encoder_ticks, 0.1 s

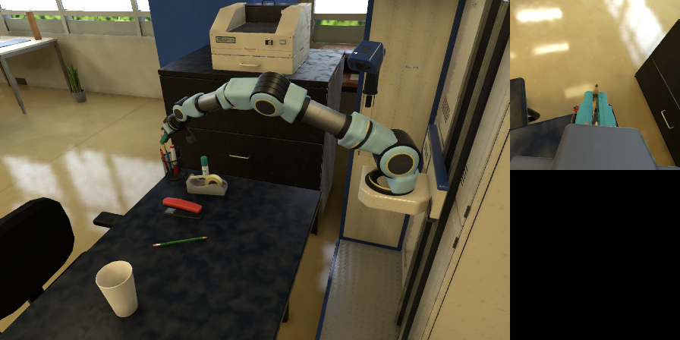R joints 76 60 -32 61 22 23 8, 94 -984 165, -24 -66 -71, -95 33 2, 6. Torso joints 593. Camera 1123 -205 783, -79 -30 -53, -34 94 -4
2913,2727,1684,2737,2303,2306,2141,6,593

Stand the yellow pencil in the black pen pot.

2915,2734,1688,2738,2305,2299,2141,0,593
